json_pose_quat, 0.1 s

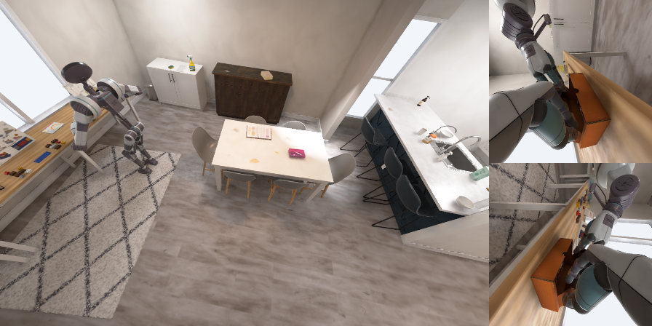R 634 -238 87, 85 -13 -51, 17 98 3, 22, tips 21 35 153, 30 78 155, 6 77 154. L 664 -98 81, 84 -14 -52, 12 99 -7, 0, tips 21 -39 153, 29 -56 153, 6 -60 153. Base. Camera -1712 1361 1660, 4 -61 -79, -98 -17 8
{"right": {"position": [0.634, -0.238, 0.087], "rotation": [0.494, 0.083, 0.865, -0.029], "gripper": 0.022, "thumb": [0.021, 0.035, 0.153], "index": [0.030, 0.078, 0.155], "middle": [0.006, 0.077, 0.154]}, "left": {"position": [0.664, -0.098, 0.081], "rotation": [0.487, 0.036, 0.871, -0.062], "gripper": 0.000, "thumb": [0.021, -0.039, 0.153], "index": [0.029, -0.056, 0.153], "middle": [0.006, -0.060, 0.153]}, "base": [0.000, 0.000, 0.000]}

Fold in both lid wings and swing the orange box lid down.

{"right": {"position": [0.608, -0.241, 0.095], "rotation": [0.492, 0.055, 0.868, -0.043], "gripper": 0.021, "index": [0.030, 0.079, 0.155], "middle": [0.006, 0.079, 0.154]}, "left": {"thumb": [0.025, -0.051, 0.150], "index": [0.029, -0.052, 0.151], "middle": [0.007, -0.057, 0.152]}}
